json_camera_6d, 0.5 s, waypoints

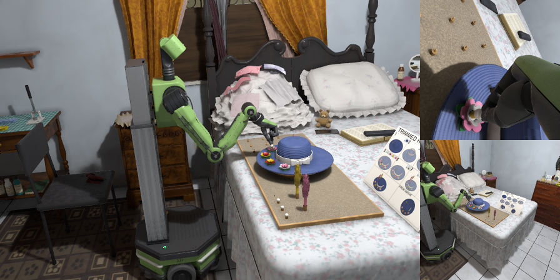R 324 9 1969, 25 97 9, 83 -26 49, 0, tips 14 42 125, 18 51 126, 6 44 72, -10 41 64. Base. Camera 872, -7 -93 -36
{"arm": {"position": [0.324, 0.009, 1.969], "rotation": [-0.496, 0.050, 0.867, 0.833, -0.255, 0.491], "gripper": 0.000, "thumb": [0.014, 0.042, 0.125], "index": [0.018, 0.051, 0.126], "middle": [0.006, 0.044, 0.072], "ring": [-0.010, 0.041, 0.064]}, "base": [0.000, 0.000, 0.000]}

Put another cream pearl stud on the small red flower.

{"arm": {"position": [0.309, -0.008, 1.933], "rotation": [-0.356, 0.001, 0.934, 0.893, -0.294, 0.341], "gripper": 0.017, "thumb": [0.014, 0.023, 0.124], "index": [0.017, 0.070, 0.126], "middle": [0.006, 0.044, 0.074], "ring": [-0.010, 0.040, 0.066]}, "base": [0.000, 0.000, 0.001]}
